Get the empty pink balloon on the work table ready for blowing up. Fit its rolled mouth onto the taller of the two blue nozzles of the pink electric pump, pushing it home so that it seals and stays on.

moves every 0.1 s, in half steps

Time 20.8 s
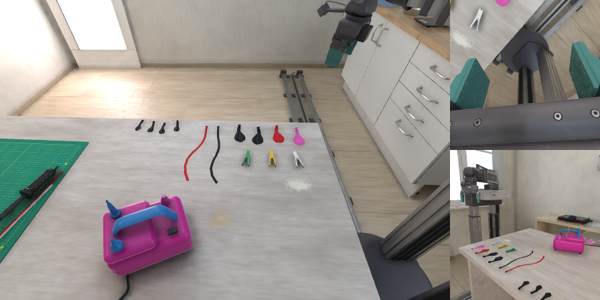C545 R582576419494599510567496575094e599528393

R500500500500500500460
R500500502502492498460
R498500504506478495460
R497498508509460493500
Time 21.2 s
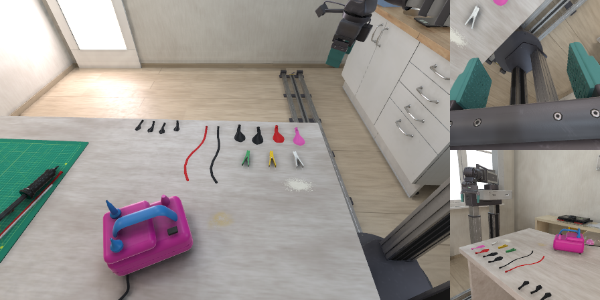C545 R582576419496599512558493581085e598528393

R497498510513444491460
R495496515516426484460
R494494517520412478467
R492494519521406474500
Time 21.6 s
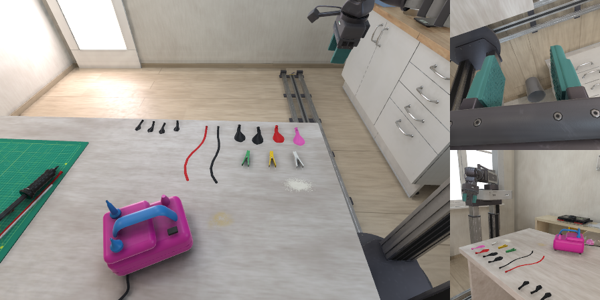C545 R581575423499597522506478597050e597528392

R494492517519404472500
R494492517519402468500
R492490517519404466500
R489490515516404462500
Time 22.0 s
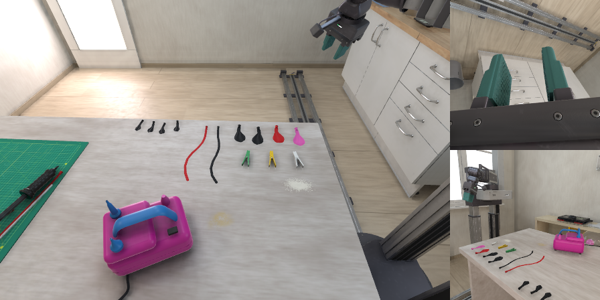C545 R579573426501594535437473573038e595528390

R489490513516406460500
R489488513516406458500
R489488513516408456500
R489488513513408454500
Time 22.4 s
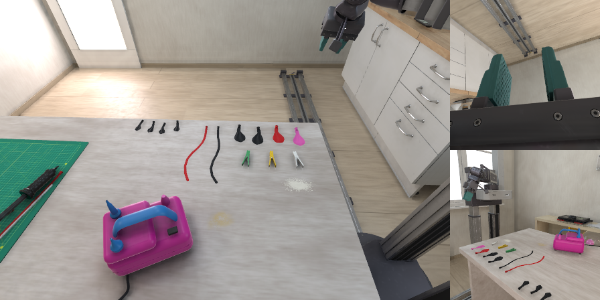C545 R577571429502589546401494514038e593528388

R489488513513410450500
R489486511513412448500
R489486509513412448500
R489486509513414446500
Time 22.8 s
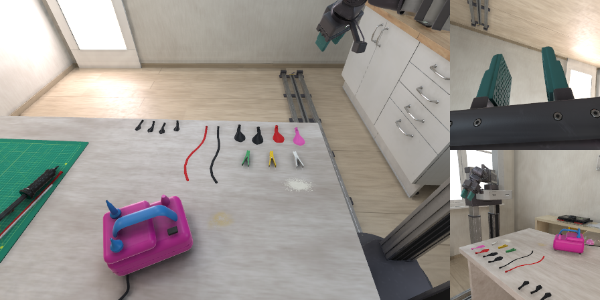C545 R575569431501584555417531454038e591528386

R489486509512416444500
R489486507512418442500
R489486507512418440500
R489488507512420438500
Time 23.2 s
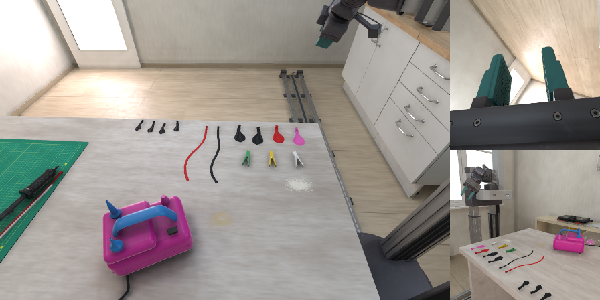C545 R572566433500578562474560424038e590528384

R488488505512422438500
R488488505512422436500
R490488503511424434500
R490488505511426434500
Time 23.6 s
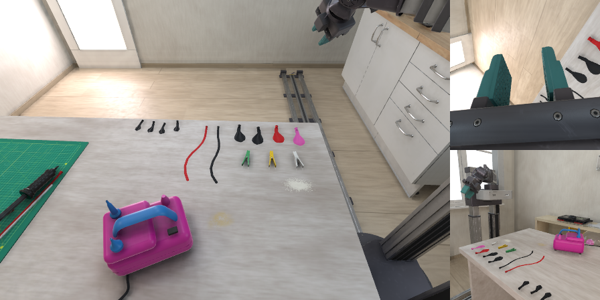C545 R570563434499573568545561435038e588528383

R490490503511426434500
R492490503509428433500
R492492503509430433500
R492492503508436437500
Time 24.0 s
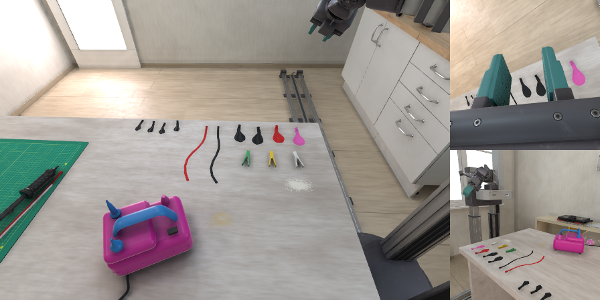C545 R568562434497570572592530475038e588528382

R494494501506446445500
R498496500506458457500
R498498500505468467500
R500500500502480480500
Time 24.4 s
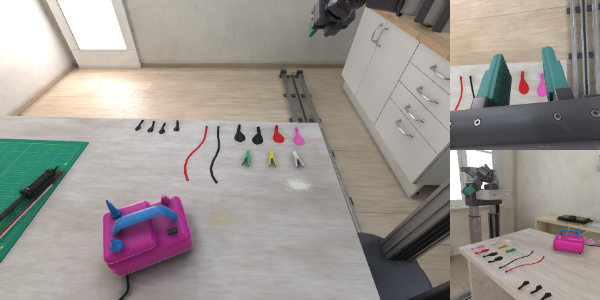C545 R567561434497568573600502503038e587527382

hold
hold
hold
R500502500
R500508500e500510500
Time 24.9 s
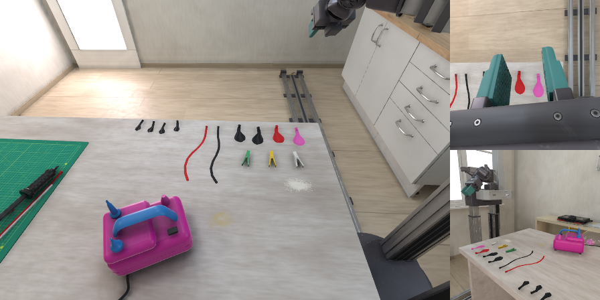C545 R568561434496568573600500505038e587528382

R500516500e500516500
R500524500e500524500
R500532500e500532500
R500538500e500540500
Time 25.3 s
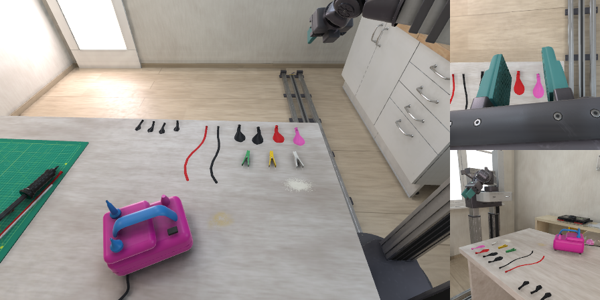C545 R568567434496568573600500505038e587532381

R500544500e498542502
R500552500e498546502
R500558500e498548504
R500560500e498546504
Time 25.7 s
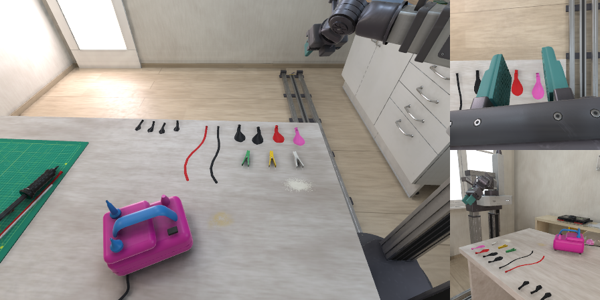C545 R568575434496569572600500505038e587542382

R500558500e498546504
R500554500e498546500
R500554500e498546500
R500554500e500546500
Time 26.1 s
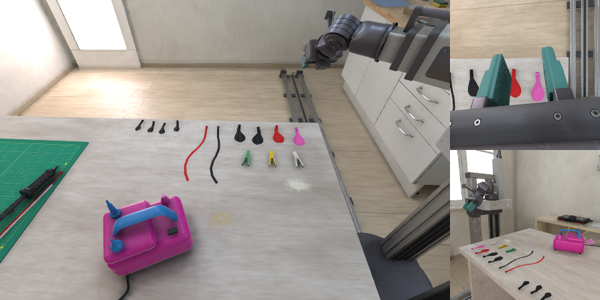C545 R568586434496570572600500505038e587552382

R500554500e500546500
R500552500e500546500
R500554500e500546500
R500554500e498546502
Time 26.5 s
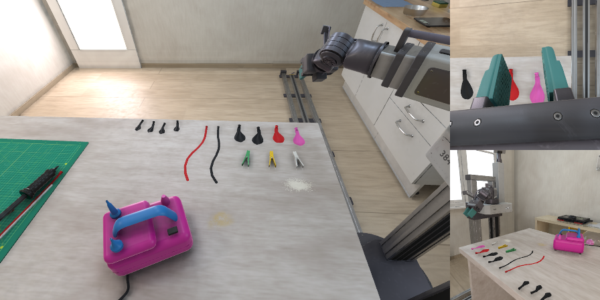C545 R568597434496570572600500505038e587562382

R500554500e498546502
R500554500e498546502
R500556500e498546502
R500556500e498546502
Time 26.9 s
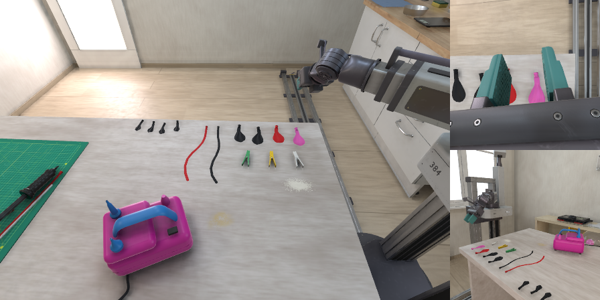C545 R568607434496570572600500505038e587572382

R500556500e498546502
R500554500e500546500
R500554500e500546500
R500554500e500546500
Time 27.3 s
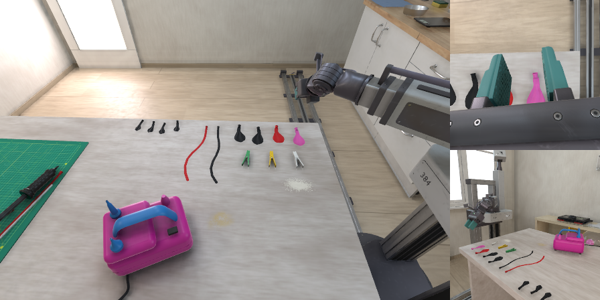C545 R568617434496570572600500505038e587582382

R500552500e500546500
R500554500e498546500
R500556500e498546502
R500556500e498546502
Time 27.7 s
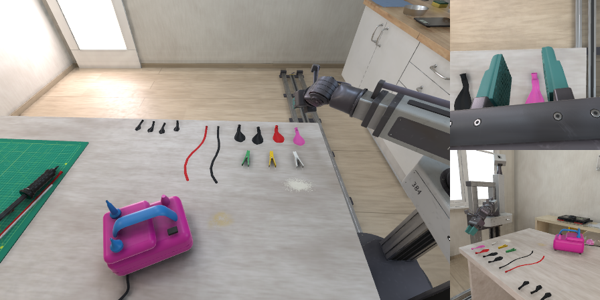C545 R568627434496570572600500505038e587592382

R500554500e500546500
R500554500e500546500
R500552500e500546500
R500554500e500546500
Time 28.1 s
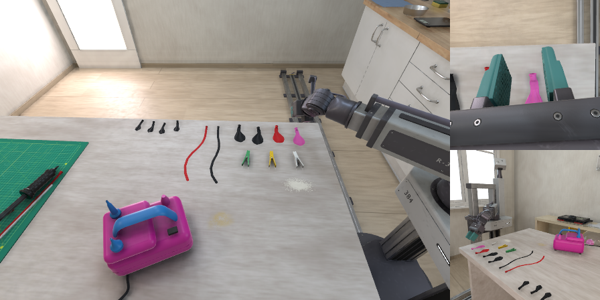C545 R568637434496569572600500505038e587602382

R500554500e500546500
R500548500e500546498
R500540500e500546496
R500532500e500536496
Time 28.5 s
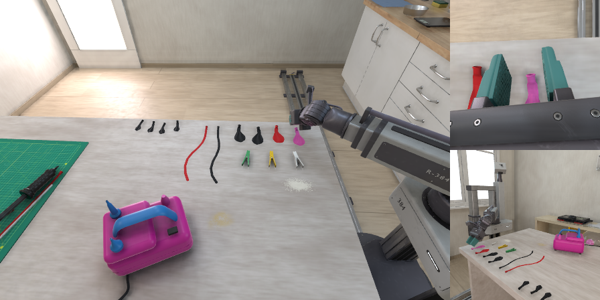C545 R568646434496568573600500505038e587611382

R500522500e500522498
R500512500e500512500
hold
hold
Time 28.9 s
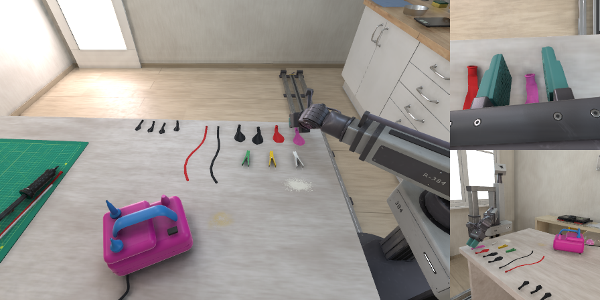C545 R568648434496568573600500505038e587615382

R500498496
R501500494
R503500492
R503500494
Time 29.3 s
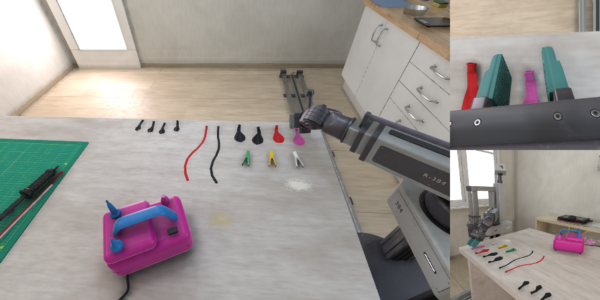C545 R568648433496568573600500505038e588615381

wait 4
R500502500
hold
R500506500e500506498
R500508500e500510498
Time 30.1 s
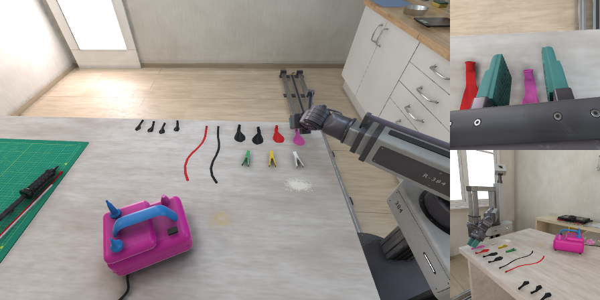C545 R568648433496568573600500505038e588615380

R500510500e500510498
R500508500e500510498
R500510500e500510500
R500510500e500510500
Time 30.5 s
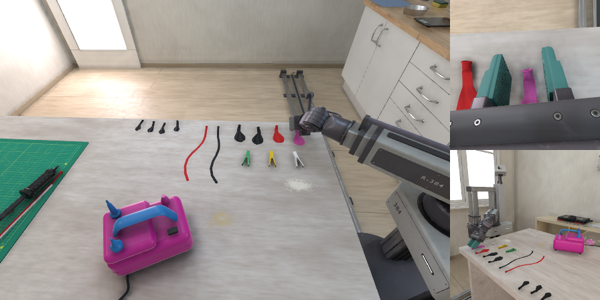C545 R568651433496568573600500505038e588617380

R500510500e500510500
R500508500e500508500
R500506500e500508500
R500504500e500506500
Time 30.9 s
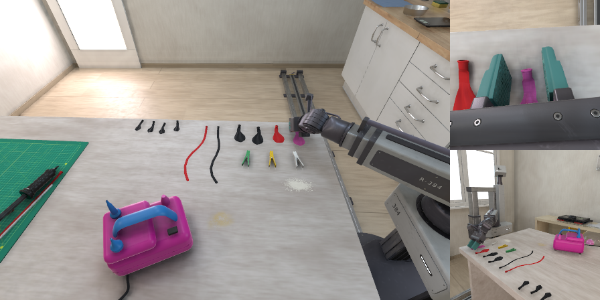C545 R568652433496568573600500505038e588619380

R500504500e500504500
hold
R500500500
hold
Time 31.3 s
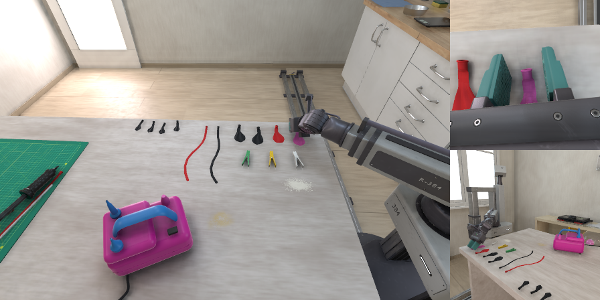C545 R568652433496568573600500505038e588619380

hold
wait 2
R500498500502500500500
R500498500502500500462
R500498500
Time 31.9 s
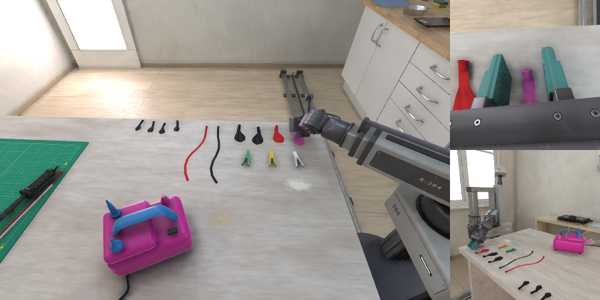C545 R568652433497568573600500505038e588619380

hold
hold
hold
hold
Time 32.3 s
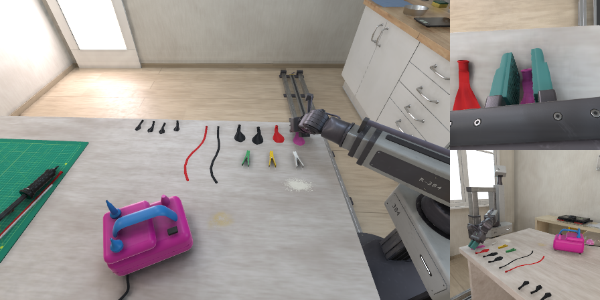C545 R568652433496568574600500505018e588619380

hold
hold
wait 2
R500496500
R500488500e500488500
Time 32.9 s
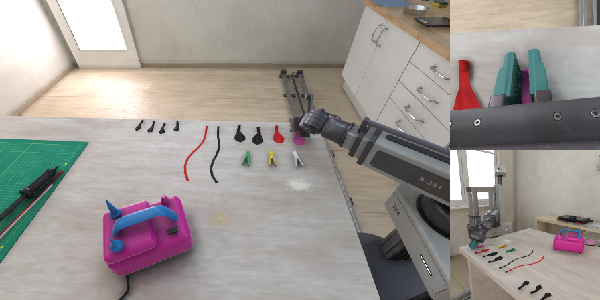C545 R568651433496568574600500505013e588619380

R500474500e500476500
R500460500e500462498
R500448500e500454498
R500440500e501452494
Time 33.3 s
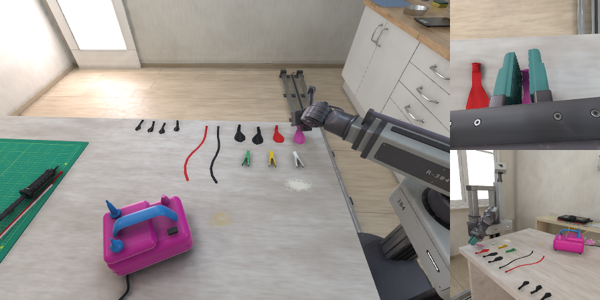C545 R568643433497567574600500505013e588612380

R500440500e502454496
R500442500498500500500e502454496
R500446500e500454498
R500446500e500454500
